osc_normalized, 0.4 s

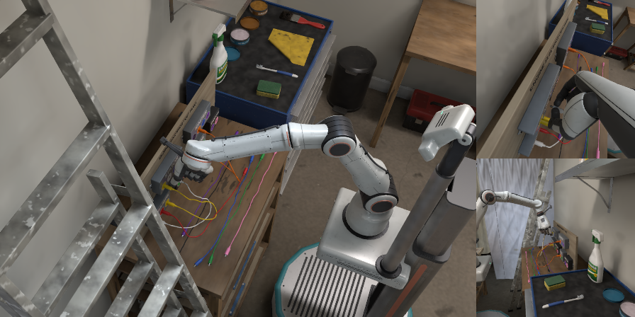R 718 217 196, 37 31 -88, -2 -94 -34, 0, tips 24 55 155, 26 81 156, 9 64 88, -15 62 79, -32 60 71. Base. Camera 177 1174 1737, 20 -58 -79, -92 -38 5

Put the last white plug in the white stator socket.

[0.060, 0.000, -0.005, 0.000, 0.000, 0.000, 1.00, 0.008, 0.032, -0.019, 0.005, -0.031, -0.019, 0.000, 0.000, 0.000, 0.000, 0.000, 0.000, 0.000, 0.000, 0.000, 0.000, 0.000, 0.000]
